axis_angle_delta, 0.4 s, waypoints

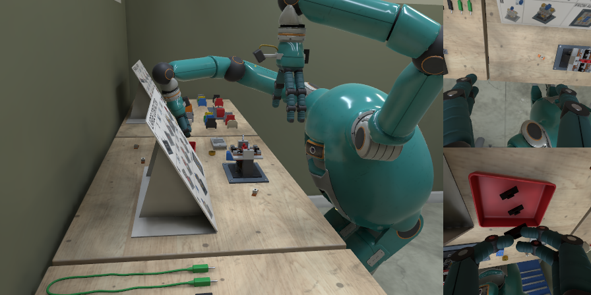R 575 -124 85, -34 -18 -92, 9 -98 16, 6, tips 0 -14 129, 12 13 131, -12 5 129. L 375 315 275, 0 0 -100, 0 -100 0, 126, tips 0 75 145, 12 -74 147, -12 -74 147. Base. Camera 639 1083 443, -15 -94 -32, -99 14 3

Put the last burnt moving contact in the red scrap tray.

right position: 1.4 -1.3 -2.9; rotation: -0.27 -0.68 0.68 0.5; gripper: 0.0; thumb: 0.0 0.3 -0.2; index: 0.0 -0.5 -0.2; middle: 0.0 0.1 0.0
left position: 0.0 0.0 0.0
base: 0.0 0.0 0.0
